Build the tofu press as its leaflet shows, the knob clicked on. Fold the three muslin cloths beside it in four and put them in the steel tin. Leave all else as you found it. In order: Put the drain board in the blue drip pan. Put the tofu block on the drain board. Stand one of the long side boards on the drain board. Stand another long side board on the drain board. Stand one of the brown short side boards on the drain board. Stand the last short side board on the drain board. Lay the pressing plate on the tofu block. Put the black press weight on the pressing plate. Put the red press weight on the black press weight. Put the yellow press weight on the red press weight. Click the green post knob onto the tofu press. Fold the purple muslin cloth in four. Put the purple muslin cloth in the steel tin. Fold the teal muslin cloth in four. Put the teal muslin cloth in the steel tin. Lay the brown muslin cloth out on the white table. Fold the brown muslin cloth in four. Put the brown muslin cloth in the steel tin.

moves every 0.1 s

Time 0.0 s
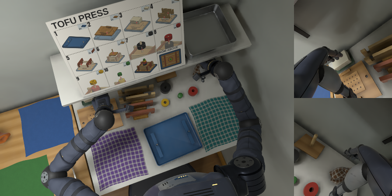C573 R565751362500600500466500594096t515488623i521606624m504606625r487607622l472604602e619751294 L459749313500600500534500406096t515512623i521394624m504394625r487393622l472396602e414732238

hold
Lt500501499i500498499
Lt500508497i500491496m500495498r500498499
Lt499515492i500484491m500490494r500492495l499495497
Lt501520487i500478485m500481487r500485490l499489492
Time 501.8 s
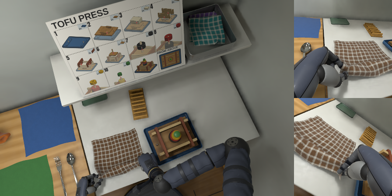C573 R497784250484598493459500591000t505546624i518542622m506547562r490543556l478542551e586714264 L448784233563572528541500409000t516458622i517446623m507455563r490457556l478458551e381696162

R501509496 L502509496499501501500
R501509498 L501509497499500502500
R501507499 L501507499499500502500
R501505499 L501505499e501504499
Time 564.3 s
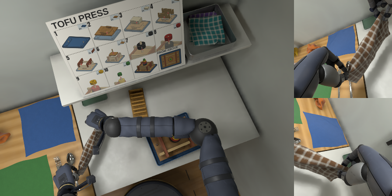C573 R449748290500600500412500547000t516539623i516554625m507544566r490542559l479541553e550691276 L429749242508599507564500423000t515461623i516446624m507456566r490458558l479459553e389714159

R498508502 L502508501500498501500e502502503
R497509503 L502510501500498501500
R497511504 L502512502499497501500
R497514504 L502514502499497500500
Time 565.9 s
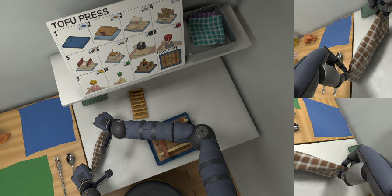C573 R453769292500600500413500550000t516539623i516554625m507544566r490542559l479541553e552701273 L439770242503600505573501432000t515461623i516446624m507456566r490458558l479459553e400728164

R512510497500502500500 L512509496
R511509497 L513510496500499501500e507506503
R512509497500501500500 L512510497
R512510496500502500500 L512509497
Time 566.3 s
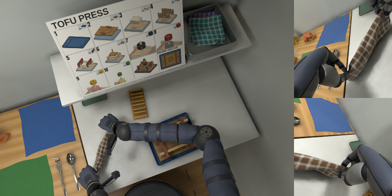C573 R458773291500600501414500552000t516539623i516554625m507544566r490542559l479541553e557704272 L444774241502600505574502433000t515461623i516446624m507456566r490458558l479459553e403731165

R512510496 L512510497500499500500
R512510497499501500500 L512510496500499501500
R512509497500501500500 L512510496
R512509497500502500500 L512509497
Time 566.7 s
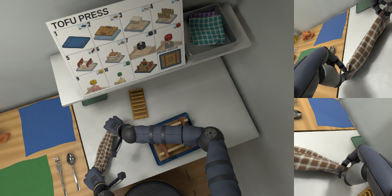C573 R463777290500600500415500553000t516539623i516554625m507544566r490542559l479541553e561706272 L449778240501600505574503433000t515461623i516446624m507456566r490458558l479459553e407734166

R512510497500502500500 L512509497500499500500
R511510497 L512510496500499501500
R512510497500501500500 L512510496500499501500
R512510496500502500500 L512510497
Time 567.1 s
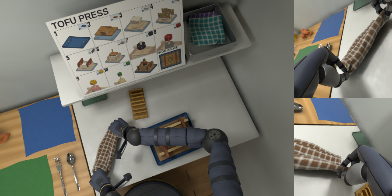C573 R468782288500600500417500556000t516539623i516554625m507544566r490542559l479541553e566709270 L455782238500600506575504434000t515461623i516446624m507456566r490458558l479459553e412737166

R512509496500502500500 L512510497501499501500
R512509497 L512509497
R511509497500501500500 L511508497e508505504
R510509497500502500500 L510508497e507504504
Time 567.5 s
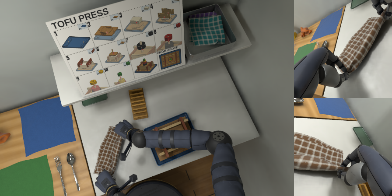C573 R473786287500600500418500557000t516539623i516554625m507544566r490542559l479541553e570711269 L460786237499600506576505435000t515461623i516446624m507456566r490458558l479459553e416740167

R508507497 L508507498500499500500e507504502
R507505498 L507506498
R506504499 L506504498
R504504499 L504503498500500501500
